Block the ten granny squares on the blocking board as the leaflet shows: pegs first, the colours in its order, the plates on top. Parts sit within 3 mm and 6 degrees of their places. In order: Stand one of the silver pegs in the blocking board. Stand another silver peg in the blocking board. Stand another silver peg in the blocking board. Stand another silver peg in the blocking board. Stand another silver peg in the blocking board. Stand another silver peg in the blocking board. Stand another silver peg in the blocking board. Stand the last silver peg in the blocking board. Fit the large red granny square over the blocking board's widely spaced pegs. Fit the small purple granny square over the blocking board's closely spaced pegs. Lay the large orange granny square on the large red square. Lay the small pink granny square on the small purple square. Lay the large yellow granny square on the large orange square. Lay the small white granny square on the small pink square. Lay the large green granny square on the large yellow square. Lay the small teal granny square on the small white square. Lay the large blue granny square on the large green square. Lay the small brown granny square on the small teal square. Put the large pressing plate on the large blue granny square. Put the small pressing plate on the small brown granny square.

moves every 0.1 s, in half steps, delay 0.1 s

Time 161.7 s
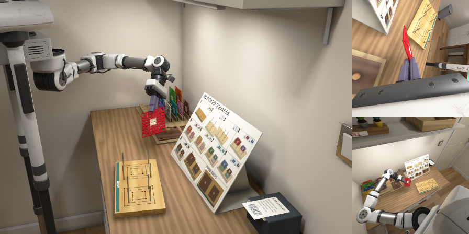C522 R474632585485570430457432441004e402596666

R467532378450472538500
R468530380452478537500
R471528385456484532500
R473528393463488524500
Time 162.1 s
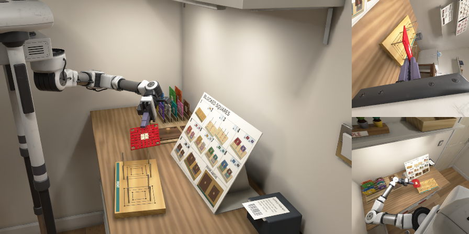C522 R467639559487535407489407466004e399619662

R477528412474492515500
R485524437485496506500
R491518464494498501500
R497508486
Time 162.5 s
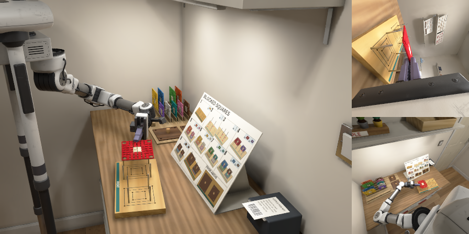C522 R462644540489515402502401485004e399634655

hold
hold
hold
R499500498
R498500497499500498500
